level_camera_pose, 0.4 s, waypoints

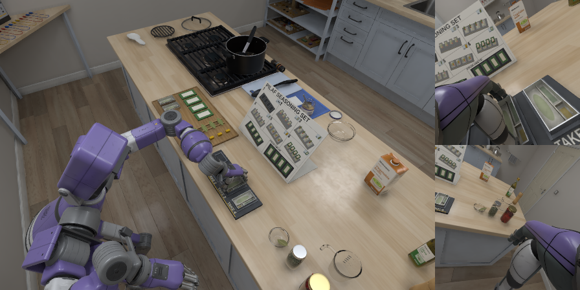R -125 783 194, 0 100 0, 100 0 0, 96, tips 15 -12 123, 21 106 124, 4 106 125, -13 107 122. L 75 1002 636, 5 100 -4, -87 3 -50, 92, tips 15 8 124, 21 -98 125, 4 -99 125, -13 -99 122. Base. Camera 1953, 0 75 66, 100 0 0
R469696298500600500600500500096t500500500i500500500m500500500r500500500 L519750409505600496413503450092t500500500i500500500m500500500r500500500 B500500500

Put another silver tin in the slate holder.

L518752409500600499413499450077t500481503i500513501m500504500r500503500
